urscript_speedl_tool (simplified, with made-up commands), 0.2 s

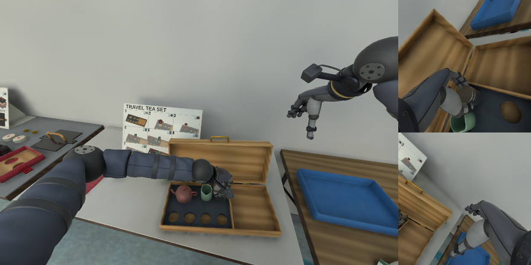R 309 246 387, 0 100 0, 5 0 100, 96, tips 15 -12 123, 21 106 124, 4 106 125, -13 107 122, -28 104 102. L 94 565 368, 0 100 0, -74 0 -67, 42, tips 13 -17 124, 23 -74 125, 5 -74 125, -10 -43 56, -22 -41 51. Base. Camera 635, 0 59 81, 100 0 0

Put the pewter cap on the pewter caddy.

right: speedl(in_tool([0.000, 0.000, 0.000, 0.00, 0.00, 0.00]), a=5)
right: rq_move(0)
right: set_thumb([0.000, 0.000, 0.000])
right: set_index([0.000, 0.000, 0.000])
right: set_middle([0.000, 0.000, 0.000])
right: set_ring([0.000, 0.000, 0.000])
right: set_little([0.000, 0.000, 0.000])
left: speedl(in_tool([0.000, 0.000, 0.000, 0.00, 0.00, 0.00]), a=5)
left: rq_move(132)
left: set_thumb([0.000, 0.015, 0.001])
left: set_index([0.001, -0.021, 0.001])
left: set_middle([0.000, -0.012, 0.001])
left: set_ring([0.000, 0.000, 0.000])
left: set_little([0.000, 0.000, 0.000])
set_base([0.000, 0.000, 0.00])
